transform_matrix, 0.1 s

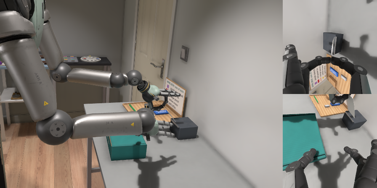R 571 -36 135, 32 68 -66, 95 -25 21, 76, tips 0 -47 145, 23 102 129, 0 46 146, -23 102 129. L 697 140 184, 74 5 -67, -67 -3 -75, 0, tips 0 11 128, 23 -93 137, 0 -4 129, -23 -87 141. Base. Camera 252 -997 695, 25 90 -35, 97 -24 8
right matrix: 0.020 0.947 0.320 0.571 0.689 -0.245 0.682 -0.036 0.725 0.206 -0.658 0.135; gripper: 0.076; thumb: 0.000 -0.047 0.145; index: 0.023 0.102 0.129; middle: 0.000 0.046 0.146; ring: -0.023 0.102 0.129
left matrix: 0.052 -0.665 0.745 0.697 -0.999 -0.026 0.046 0.140 -0.012 -0.746 -0.666 0.184; gripper: 0.000; thumb: 0.000 0.011 0.128; index: 0.023 -0.093 0.137; middle: 0.000 -0.004 0.129; ring: -0.023 -0.087 0.141
base: 0.000 0.000 0.000

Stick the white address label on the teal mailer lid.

right matrix: 0.022 0.947 0.321 0.572 0.690 -0.247 0.681 -0.036 0.724 0.207 -0.658 0.135; thumb: 0.000 -0.048 0.145
left matrix: 0.034 -0.727 0.686 0.649 -0.999 -0.016 0.032 0.126 -0.012 -0.687 -0.727 0.183; thumb: 0.000 0.009 0.127; index: 0.023 -0.094 0.137; middle: 0.000 -0.002 0.128
